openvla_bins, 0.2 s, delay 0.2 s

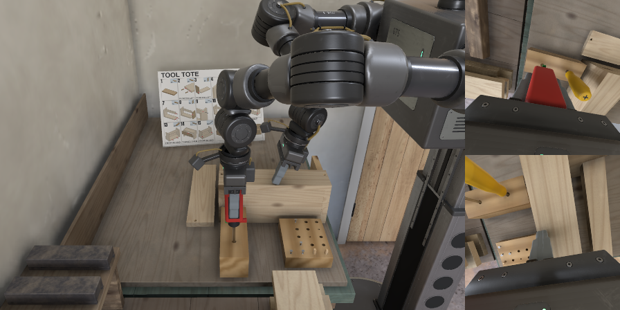R 123 67 1015, -31 82 48, 0 -51 86, 0. L 2 119 858, -2 86 51, -3 -51 86, 42. Base. Camera 741, 1 -86 -51

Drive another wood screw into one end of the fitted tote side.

128 128 128 128 128 128 0 128 120 124 128 128 128 74 128 128 128
